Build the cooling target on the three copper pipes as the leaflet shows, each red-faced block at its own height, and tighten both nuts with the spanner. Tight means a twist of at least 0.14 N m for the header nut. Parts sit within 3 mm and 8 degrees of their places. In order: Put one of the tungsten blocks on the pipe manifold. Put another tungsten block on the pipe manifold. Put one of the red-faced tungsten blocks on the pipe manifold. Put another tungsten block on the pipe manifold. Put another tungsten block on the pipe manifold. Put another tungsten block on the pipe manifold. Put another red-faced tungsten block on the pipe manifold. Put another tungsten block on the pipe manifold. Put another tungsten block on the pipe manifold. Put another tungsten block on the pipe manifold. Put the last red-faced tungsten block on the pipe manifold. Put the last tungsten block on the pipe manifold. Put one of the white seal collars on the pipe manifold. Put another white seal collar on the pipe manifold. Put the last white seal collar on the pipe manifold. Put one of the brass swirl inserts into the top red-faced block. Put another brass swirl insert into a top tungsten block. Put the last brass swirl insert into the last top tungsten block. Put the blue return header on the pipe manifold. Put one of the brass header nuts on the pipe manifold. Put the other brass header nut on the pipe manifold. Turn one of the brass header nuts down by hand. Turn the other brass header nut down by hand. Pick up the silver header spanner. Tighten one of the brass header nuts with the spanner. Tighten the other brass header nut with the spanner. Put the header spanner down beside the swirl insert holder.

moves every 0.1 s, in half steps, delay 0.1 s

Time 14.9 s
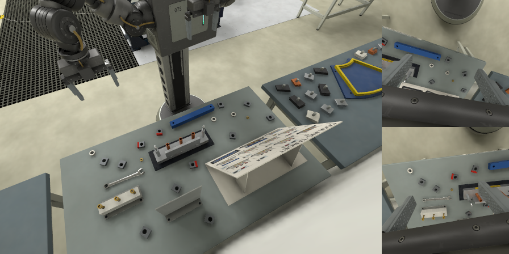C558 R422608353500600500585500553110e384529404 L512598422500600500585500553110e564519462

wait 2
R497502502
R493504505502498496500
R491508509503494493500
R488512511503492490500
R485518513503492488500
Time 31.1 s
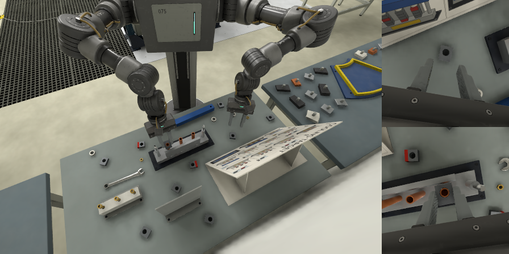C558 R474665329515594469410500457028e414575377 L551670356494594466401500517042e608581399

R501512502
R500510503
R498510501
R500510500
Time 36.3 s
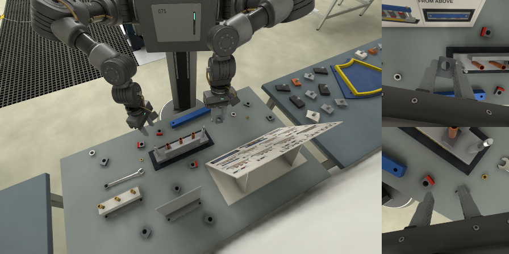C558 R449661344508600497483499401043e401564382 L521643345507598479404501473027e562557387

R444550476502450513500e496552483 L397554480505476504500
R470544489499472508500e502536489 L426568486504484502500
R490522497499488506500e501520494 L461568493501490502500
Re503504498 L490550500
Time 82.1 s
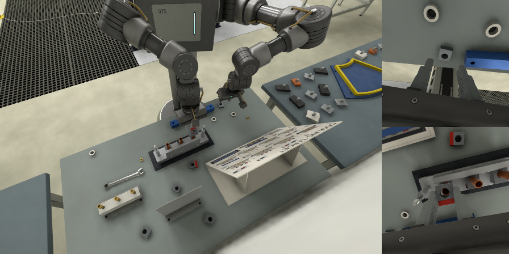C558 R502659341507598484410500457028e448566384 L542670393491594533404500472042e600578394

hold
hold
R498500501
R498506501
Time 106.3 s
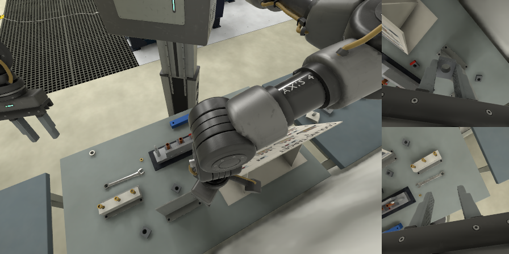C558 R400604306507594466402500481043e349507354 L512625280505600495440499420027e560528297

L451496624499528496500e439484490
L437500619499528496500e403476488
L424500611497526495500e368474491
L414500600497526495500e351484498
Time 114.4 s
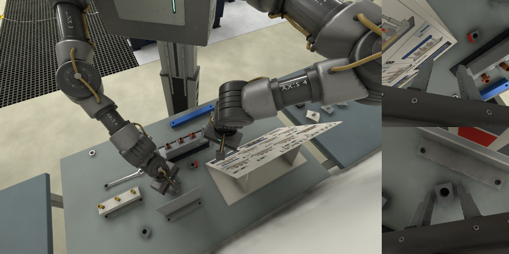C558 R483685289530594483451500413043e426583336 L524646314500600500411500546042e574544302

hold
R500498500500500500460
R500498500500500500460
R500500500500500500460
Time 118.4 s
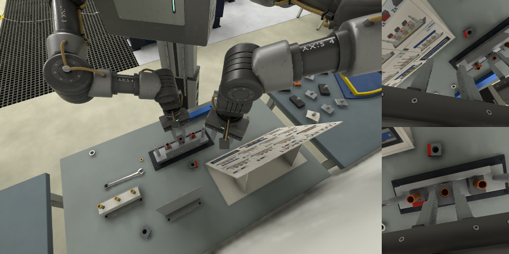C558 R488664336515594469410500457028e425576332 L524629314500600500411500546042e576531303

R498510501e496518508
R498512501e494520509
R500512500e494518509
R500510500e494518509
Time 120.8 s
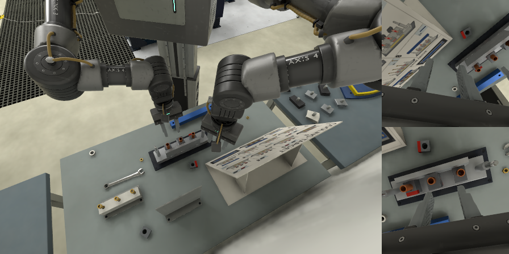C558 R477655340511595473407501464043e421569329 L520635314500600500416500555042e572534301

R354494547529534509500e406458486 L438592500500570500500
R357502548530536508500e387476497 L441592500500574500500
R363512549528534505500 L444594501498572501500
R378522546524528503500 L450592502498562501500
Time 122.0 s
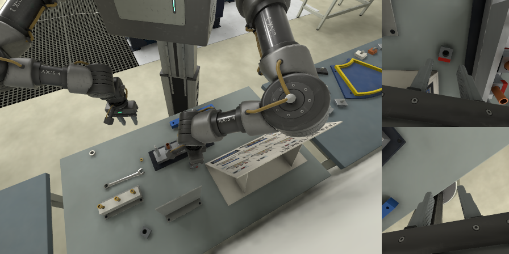C558 R431661355500600500400500498043e380565332 L501671314500600499477501597042e547564298

L501560502
L502564499
L502556499e506550518
L500540500e509540516
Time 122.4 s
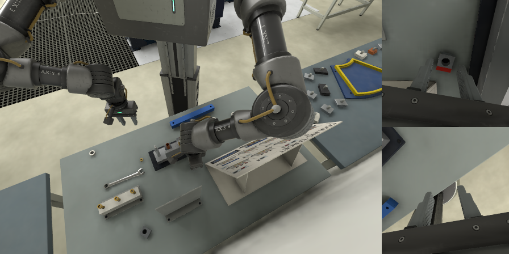C558 R431661355500600500400500498043e380565332 L501682314500600500477500597042e546571300

L501522502
L500506500500502500500
hold
R500502500
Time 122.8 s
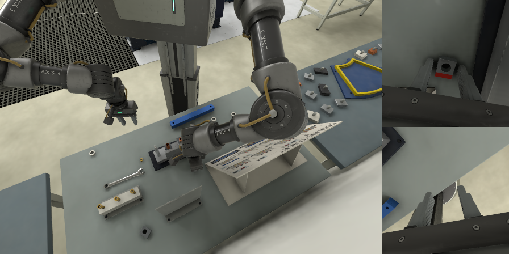C558 R431661355500600500400500498043e381565332 L501685314500600500478500597042e547576302

L500500500
L500500500500498500460
L500500500500498500460
L500500500500500500460
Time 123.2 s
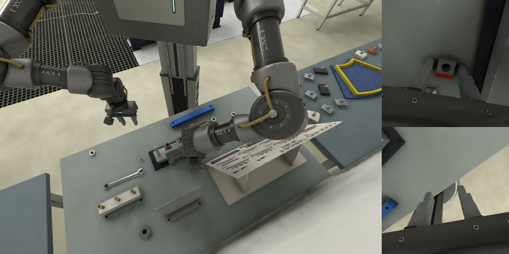C558 R431661355500600500400500498043e381565332 L501686314500600500477500597037e547576302

L500500500500500500470
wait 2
R490496503 L500486500500498500500
R469492508 L498458501500490503500
R443490513 L492432503498470504500
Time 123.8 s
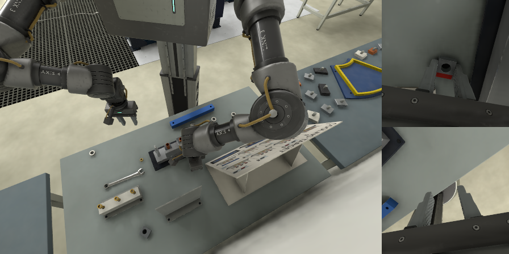C558 R430661355500600500400500498043e380565332 L501685314500600500476500597027e547576302

R421492520e417482532 L483414507498442504500
R419498521 L472416515497420507500
R433508516 L464426518495408506500
R457512511 L460442523495404506500e460486492
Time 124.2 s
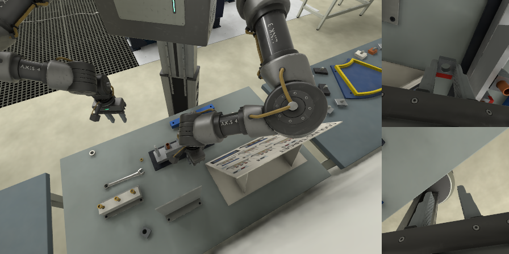C558 R415660358500600500400500498043e362562340 L497668316496600497437500578027e550568299

L455452523493402505500e434488490
L451462528492404503500e408488492
L446470531491406501500e374466492
L441474535490408500500e343438497
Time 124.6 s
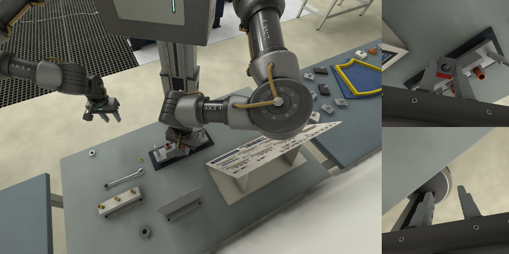C558 R411661359500600500400500498043e359563342 L489659320497600491404500529027e539566298

L435478539490410500500e336444514
L439494539492424499500e358466528
L455518530496446498500e402496531
R503500500 L476530517499470498500e446510521
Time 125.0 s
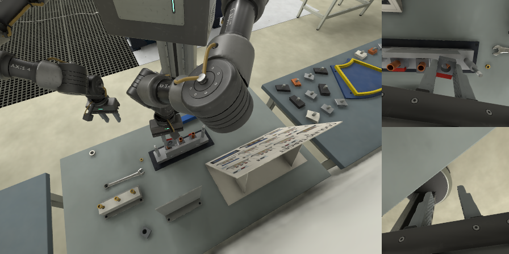C558 R411661359500600500400500498043e359563342 L477656328505599484405500470027e508557300

L490520507
hold
hold
hold
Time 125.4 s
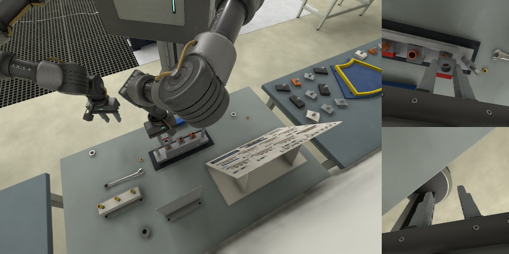C558 R412661359500600500400500498043e359563342 L474660330508599485409500458027e501558303

hold
hold
L503502500498498501500
L503506500
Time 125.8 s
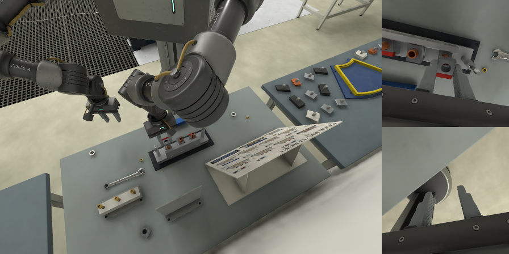C558 R411661359500600500400500498043e359563342 L473660330508599485409500458027e501558303

L503510500500500500500
L500510497
L501506494
L504504492501500502500
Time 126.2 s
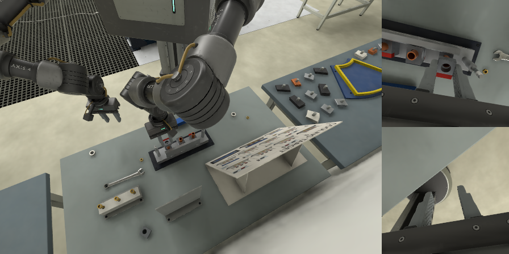C558 R411661359500600500400500498043e359563342 L474662330507598484410500457027e502560303

L505504497508500504500
L503504498513500505500
L502506499517500507500
L500508500517500510500
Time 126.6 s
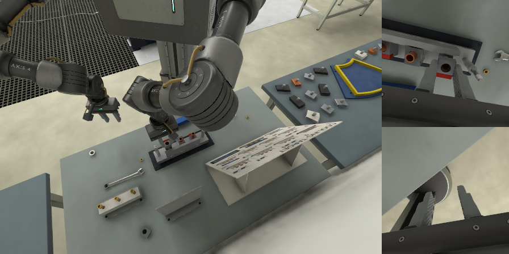C558 R411661359500600500400500498043e359563342 L474663329505599490410500457027e507560301

L500508500513500508500
L500506500508500504500
L500508500
L500510500
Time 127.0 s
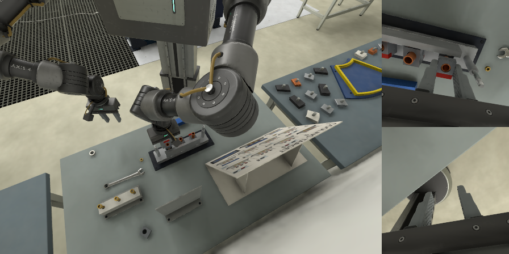C558 R411661359500600500400500498043e359563342 L474664329500600499410500457027e515562299

L500510500500500500500
L500510500
L501512502
L501512502
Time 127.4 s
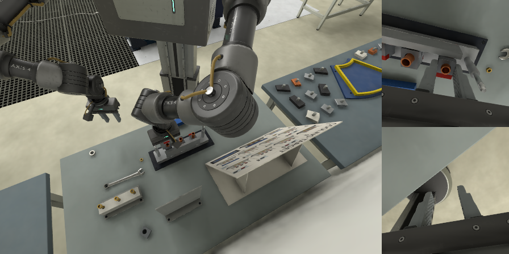C558 R411661359500600500400500498043e359563342 L474667329500600500410500457027e516564299

L500510500
hold
hold
L500500500500500500515
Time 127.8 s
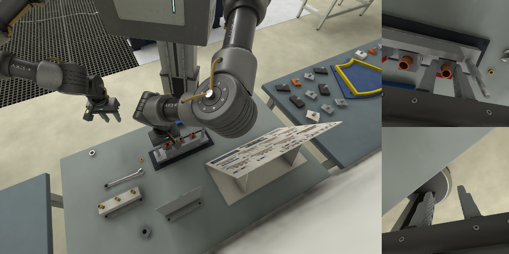C558 R411661359500600500400500498043e359563342 L474669329500600500410500457027e516565300

hold
hold
hold
hold
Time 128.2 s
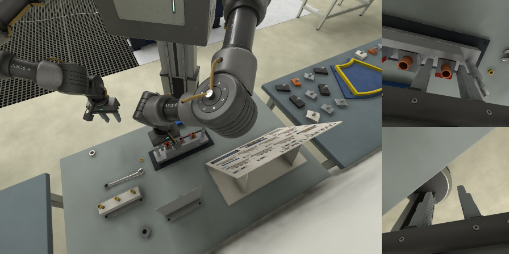C558 R411661359500600500400500498043e359563342 L474669329500600500410500457042e516565300

L501484502
L501460502
L514442495
L533438488
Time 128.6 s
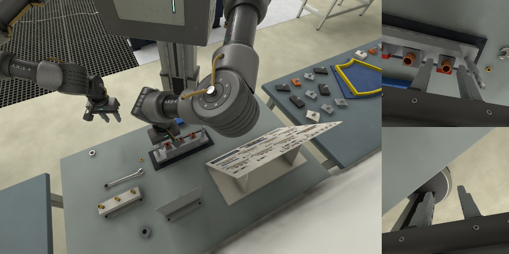C558 R411661359500600500400500498043e359563342 L475662329500600500410500457042e517560298

L567450477e566452480
L594472470e595462481
L609494464
L608510465
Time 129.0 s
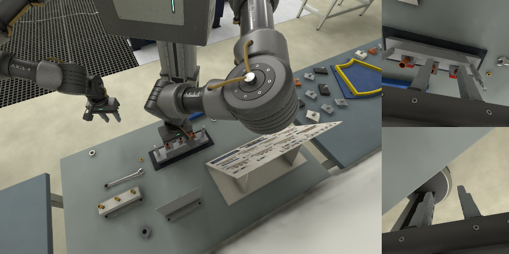C558 R411661359500600500400500498043e359563342 L489655324500600500410500457042e528553295

L585524471
L556536482
L526530491
hold
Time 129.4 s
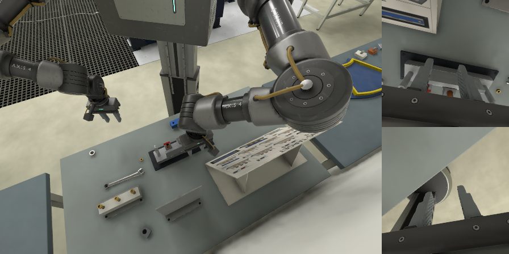C558 R412661359500600500400500498043e359563342 L505661319500600500410500457042e549556296

hold
hold
hold
B500500502
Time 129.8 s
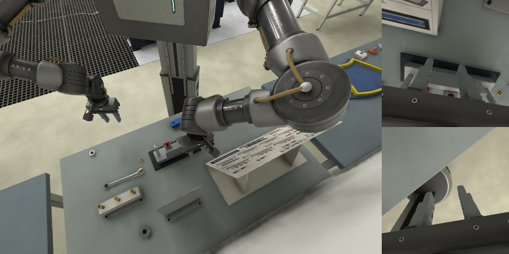C558 R411661359500600500400500498043e359563342 L505661319500600500410500457042e550556296

B500500509
B500500521
L503500500 B500500536
B500500548
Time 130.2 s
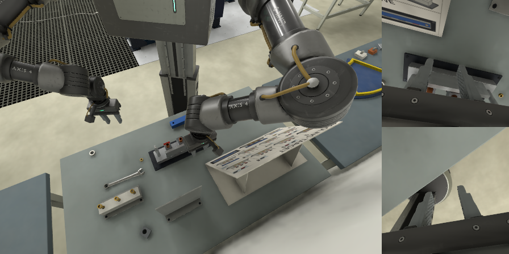C558 R415661355500600500400500493043e364563335 L510661321500600500412500452042e557556301

R504498499 B500500558
B500500566
R502500499 L501500502 B500500572
B500500575
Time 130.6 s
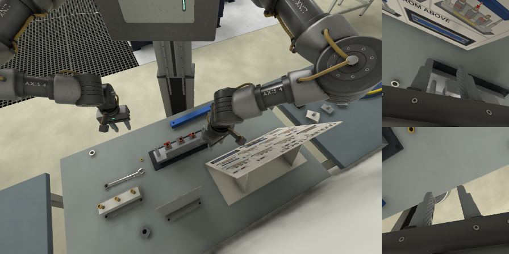C558 R427661346500600500403500476043e377563321 L527661328500600500421500438042e572556313

B500500574
B500500572
B500500568
B500500561
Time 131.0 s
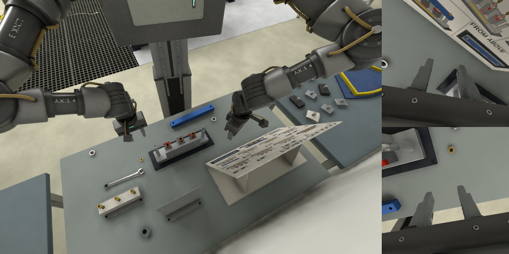C558 R445661336500600500410500456043e401563301 L546661341500600500437500423042e594556336

B500500551
B499500540
B499500526
R496500501 B500500513
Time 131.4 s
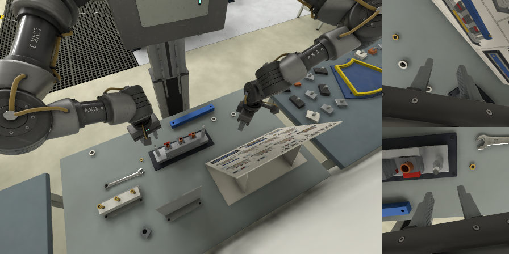C558 R457661333500600500418500443043e421563290 L557661352500600500448500414042e606556356

L496498498
hold
hold
hold
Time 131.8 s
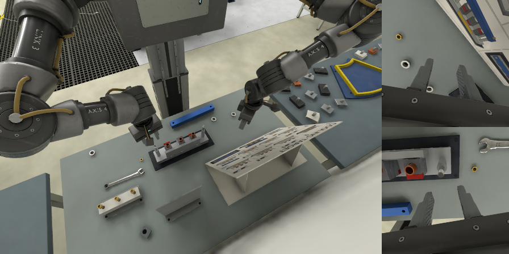C558 R457661332500600500418500442043e424563289 L557661352500600500450500414042e607556359

hold
R500474490500508500500
R499450474500520500500
R499438440500542500500
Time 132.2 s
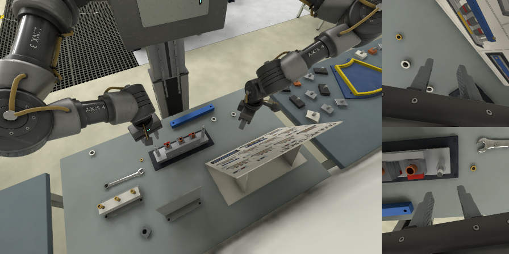C558 R458658331500600500416500445043e424562289 L557661352500600500449500414042e607556359

R497444414500562500500
R499458395500576500500
R498474394500586500500e447454501
R498486398500590500500
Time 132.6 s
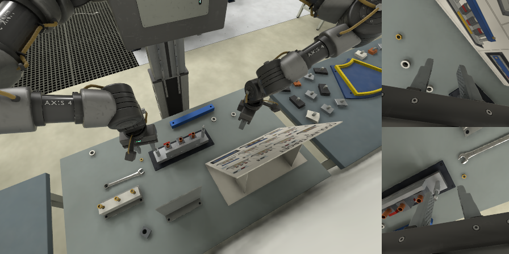C558 R457648314500600500401500487043e413548287 L557661352500600500449500414042e607556359

R500490400500594500500
R500494404500596500500
R498498408498594501500
R497502409498594501500e496502501
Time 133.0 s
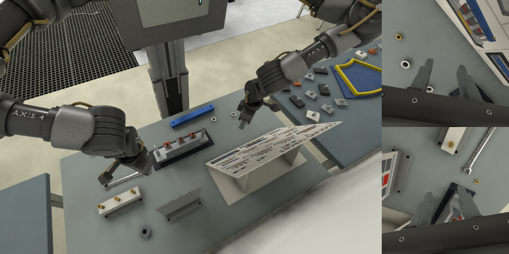C558 R457646291500600501419500558043e406545288 L557661352500600500449500414042e607556359

R498504408498594501500e504506499
R500508407497596500500e507512500
R500516407499594498500e516520498
R497526404499592498500
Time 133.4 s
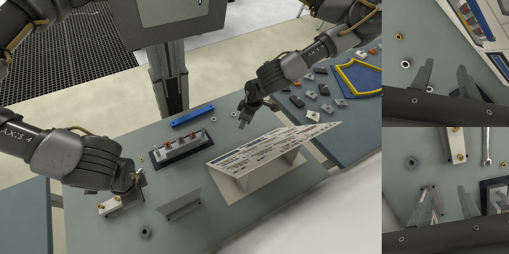C558 R457648275500600500465500594043e406546288 L557661352500600500450500414042e607556359

R497538404500588500500
R498560411498582501500
R499578422498574501500
R500582448498552501500
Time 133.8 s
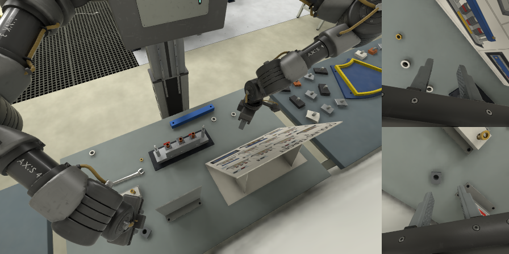C558 R456660254500600501531499595043e417558288 L557661352500600500449500414042e607556359

R500570473498530501500
R500544493497514500500
hold
hold
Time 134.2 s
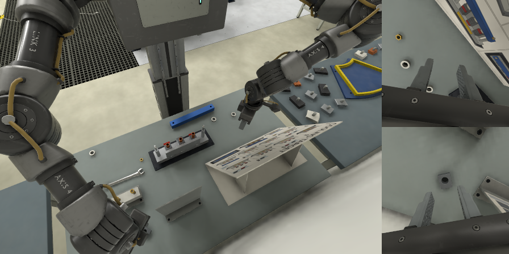C558 R456669251500600500545500589043e423566290 L557661352500600500449500414042e607556359

R500500500
hold
hold
R503522500
